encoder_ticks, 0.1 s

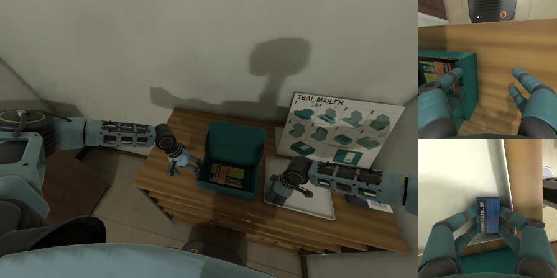R joints 77 45 -119 100 71 -55 -100, 406 -205 878, 0 1 -100, -96 29 0, 31, tips 19 -23 130, 19 24 130, -19 24 130, -19 -23 131. L joints 74 55 -109 107 82 -49 -40, 406 173 926, 0 -28 -96, 1 96 -28, 80, tips 19 48 131, 19 -48 131, -19 -48 131, -19 48 131. Torso joints 854. Base. Camera 125 17 1546, 59 14 -79, 23 -97 0
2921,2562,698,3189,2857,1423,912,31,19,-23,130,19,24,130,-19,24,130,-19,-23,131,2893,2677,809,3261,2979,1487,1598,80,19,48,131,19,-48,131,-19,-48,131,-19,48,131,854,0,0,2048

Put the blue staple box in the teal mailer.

2939,2577,703,3215,2864,1405,913,16,19,-15,128,19,9,126,-19,9,126,-19,-8,126,2893,2669,804,3257,2967,1481,1611,76,19,48,131,19,-43,132,-19,-45,132,-19,48,131,853,0,0,2048
